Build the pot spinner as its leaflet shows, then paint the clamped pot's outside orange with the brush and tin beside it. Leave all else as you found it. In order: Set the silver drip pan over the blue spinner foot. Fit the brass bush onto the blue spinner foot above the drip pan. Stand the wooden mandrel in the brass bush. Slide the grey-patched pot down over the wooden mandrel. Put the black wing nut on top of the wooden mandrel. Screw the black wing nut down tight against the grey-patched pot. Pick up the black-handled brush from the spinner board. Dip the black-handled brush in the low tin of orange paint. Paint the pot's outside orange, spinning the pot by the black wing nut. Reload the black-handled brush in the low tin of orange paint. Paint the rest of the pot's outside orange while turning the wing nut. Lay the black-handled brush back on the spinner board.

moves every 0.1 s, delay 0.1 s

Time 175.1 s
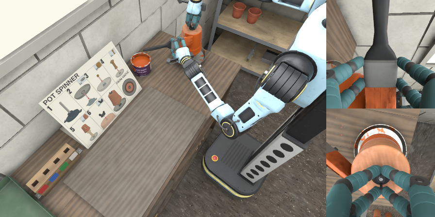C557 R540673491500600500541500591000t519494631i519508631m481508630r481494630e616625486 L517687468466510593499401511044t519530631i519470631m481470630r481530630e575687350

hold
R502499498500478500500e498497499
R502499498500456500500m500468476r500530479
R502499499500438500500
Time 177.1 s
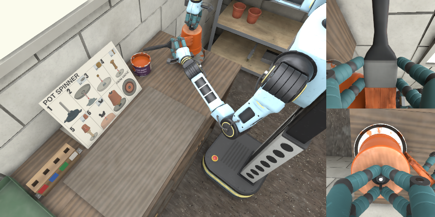C557 R540673491500600499461499408000t519494630i519508631m481507630r481493630e617623486 L518687468466510594498401510044t519530631i519469631m481470630r481530630e575687350

R501499498500473500500
hold
hold
hold
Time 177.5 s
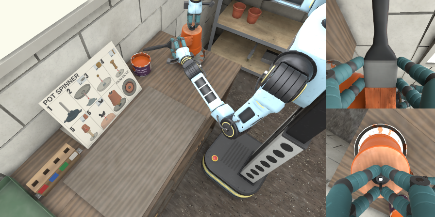C557 R540673491500600499502499400000t519494630i519508631m481507630r481493630e616623486 L518687468466510594499401510044t519530631i519469631m481470630r481530630e575687350

Rt499520489m500469478r500532478
hold
hold
hold
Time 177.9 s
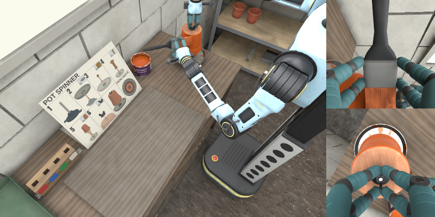C557 R540673491500600499503499400000t519494631i519507631m481507630r481493630e616623486 L518687468466510594499401510044t519530631i519469631m481470630r481530630e575687350

hold
hold
hold
hold
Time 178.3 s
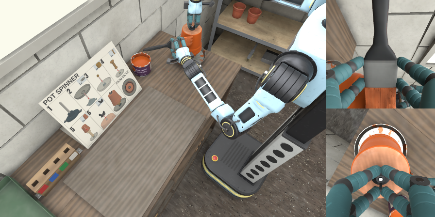C557 R540673491501600499503499400000t518494631i519507631m481507630r481493630e616623486 L518687468466510594498401510044t519530631i519469631m481470630r481530630e575687350

hold
hold
hold
hold
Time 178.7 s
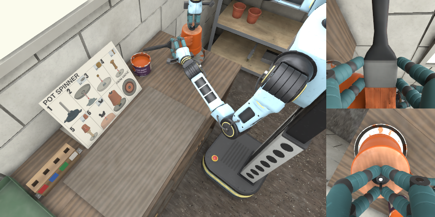C557 R540673491501600499503499400000t518494631i519507631m481507630r481493630e616623486 L518687468466510594498401510044t519530631i519469631m481470630r481530630e575687350

hold
hold
hold
Li500538483r500464486
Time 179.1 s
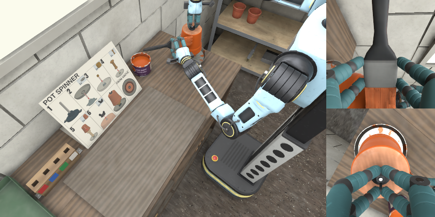C557 R540673491501600499503499400000t518494631i519507631m481507630r481493630e616623486 L518687468466510594498401510044t519530630i519469631m481470630r481530630e575687350

hold
hold
hold
hold
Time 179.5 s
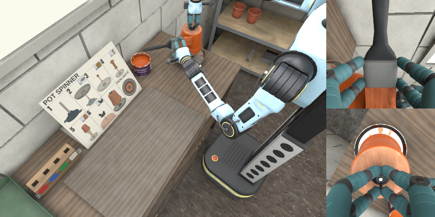C557 R540673491501600499503499400000t518494631i519507631m481507630r481493630e616623486 L518686468466510594498401510044t519530631i519469631m481470630r481530630e575687350

hold
hold
hold
hold
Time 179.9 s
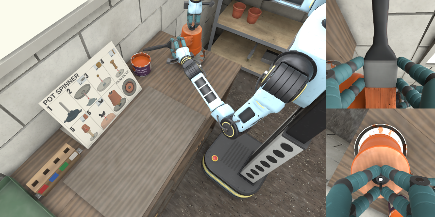C557 R540673491501600499503499400000t518494631i519507631m481507630r481493630e616623486 L518687468466510594498401510044t519530631i519469631m481470630r481530630e575687350

hold
hold
hold
hold
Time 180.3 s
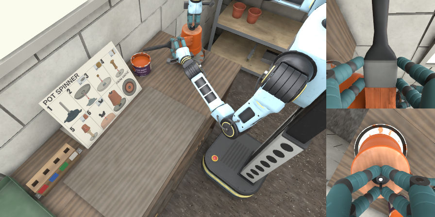C557 R540673491501600499503499400000t518494631i519507631m481507630r481493630e616623486 L518687468466510594498401510044t519530631i519469631m481470630r481530630e575687350

hold
hold
hold
hold
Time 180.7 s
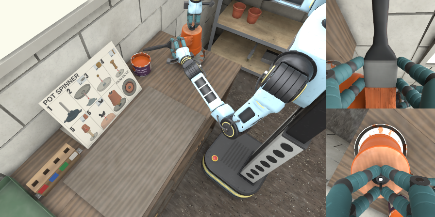C557 R540673491501600499503499400000t518494631i519507631m481507630r481493630e616623486 L518687468466510594498401510044t519530631i519469631m481470630r481530630e575687350

hold
hold
hold
hold
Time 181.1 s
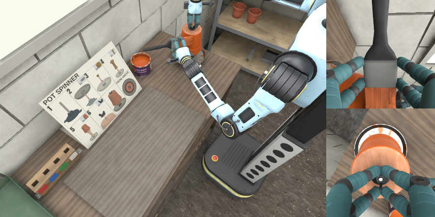C557 R540673491501600499503499400000t518494631i519507631m481507630r481493630e616623486 L518687468466510594498401510044t519530631i519469631m481470630r481530630e575687350

hold
hold
hold
hold
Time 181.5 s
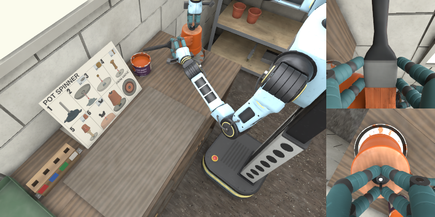C557 R540673491501600499503499400000t518494631i519507631m481507630r481493630e616623486 L518687468466510594498401510044t519530631i519469631m481470630r481530630e575687350

hold
hold
hold
hold
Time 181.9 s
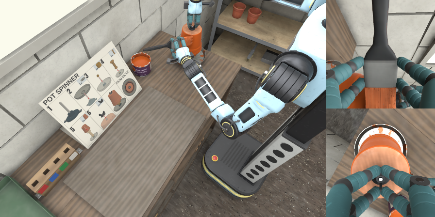C557 R540673491501600499503499400000t518494631i519507631m481507630r481493630e616623486 L518687468466510594498401510044t519530631i519469631m481470630r481530630e575687350

hold
hold
hold
hold
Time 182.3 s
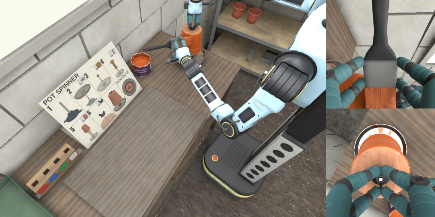C557 R540673491501600499503499400000t518493631i519507631m481507630r481493630e616623486 L518687468466510594498401510044t519530631i519469631m481470630r481530630e575687350

hold
hold
hold
hold
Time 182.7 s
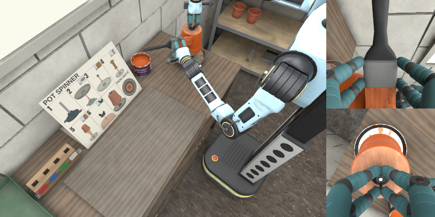C557 R540673491501600499503499400000t518493631i519507631m481507630r481493630e616623486 L518687468466510594498401510044t519530630i519469631m481470630r481530630e575687350

hold
hold
hold
R502498498t500512495i500479489m500482490r500519490 L499499491
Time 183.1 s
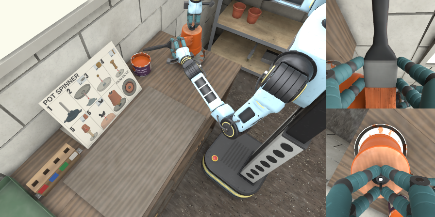C557 R540673491501600499503499400000t518493631i519507631m481507630r481493630e616623486 L518687468466510594498401510044t519530630i519469631m481470630r481530630e575687350

R502496498t500501499i500498499m500498499r500502499 L497499481
R502487498t500498500i500502500m500502500r500498500 L495500471499499500500
R502477499t500496500i500504500m500503500r500496500 L493501465498500500500
R503468499500501501500t500491500i500508500m500509500r500491500e500483501 L490503459493500498500e490493466
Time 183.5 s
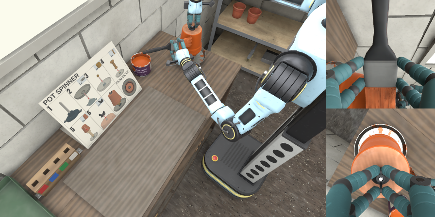C557 R540673491501600499503499400002t518492631i519509631m481509630r481491631e616623486 L517687464466511593498401511044t519530630i519469631m481469631r481530630e575687346

R507468500500501502500t500479500i500520500m500521501r500479500 L485505454488501497500e487491465
R520477503499500507500t500473500i500530500m500531501r500470500 L483509451484502495500e485488466
R536488506498500512500t500471500i500530500m500530500r500469500 L481510450481502495500e482485466
R551497508498500516500 L480510450480502495500
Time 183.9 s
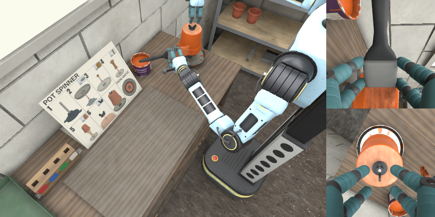C557 R541663491498600499502499400039t518472631i519527632m481527632r481473631e619618489 L512689449467522592495402521044t519530630i519469631m481470631r481530630e572684335

R559502508497500519500i500511499 L481510449480502495500
R562503508496500519500 L480510448480502495500
R562504507496500519500m500502500 L480511447480502495500
R561504507496500519500t500499500i500501500 L479511447480501495500
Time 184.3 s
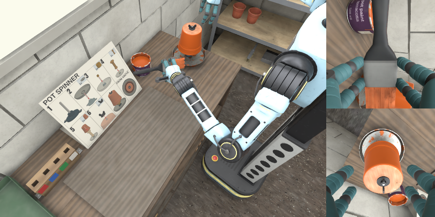C557 R558663494477597497503498400078t518453631i519547631m481547631r481453631e645623505 L506693432471543585490410542044t519530630i519469631m481470631r481530630e566678323

R558505507496500519500 L479511448480501494500
R551505506497500517500 L479511448480501494500
R541504504497500513500 L479511448479502494500
R526502502 L479511448479502494500
